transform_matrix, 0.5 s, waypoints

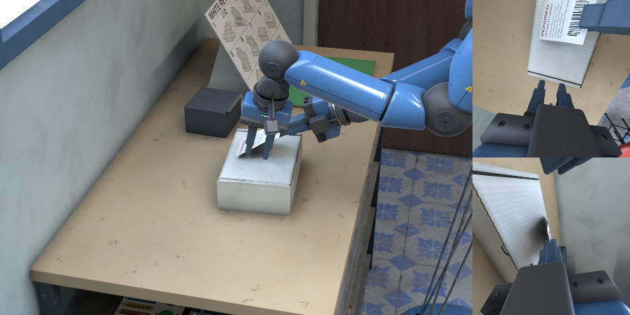R 523 -40 135, 91 -10 -41, 41 -4 91, 0. L 566 81 155, 19 -17 -97, -98 7 -20, 25. Base. Camera 492 1469 976, 7 -85 -52, -100 -7 -2
right matrix: 0.110 0.405 0.908 0.523 0.994 -0.041 -0.102 -0.040 -0.004 0.913 -0.407 0.135; gripper: 0.000
left matrix: -0.104 -0.977 0.185 0.566 -0.982 0.071 -0.173 0.081 0.155 -0.200 -0.967 0.155; gripper: 0.025
base: 0.000 0.000 0.000

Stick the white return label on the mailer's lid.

right matrix: 0.108 0.405 0.908 0.509 0.994 -0.041 -0.101 -0.039 -0.004 0.914 -0.407 0.101
left matrix: -0.105 -0.992 0.075 0.582 -0.992 0.100 -0.073 -0.004 0.064 -0.082 -0.995 0.145
